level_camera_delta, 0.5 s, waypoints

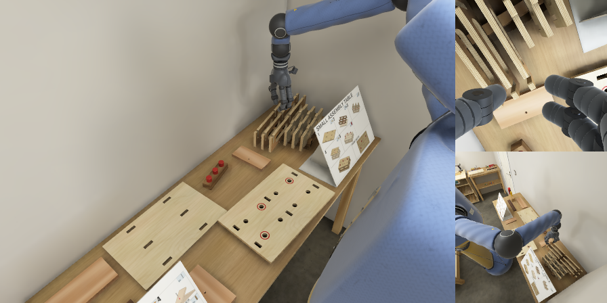R 195 810 1204, 4 100 -6, 41 -7 -91, 38, tips 0 -37 177, 15 23 178, -15 23 178. Base. Camera 1083, -3 67 74, 100 5 0

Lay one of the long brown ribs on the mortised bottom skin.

R544542587498458500471t500521496i500487497m500487497 B500500500
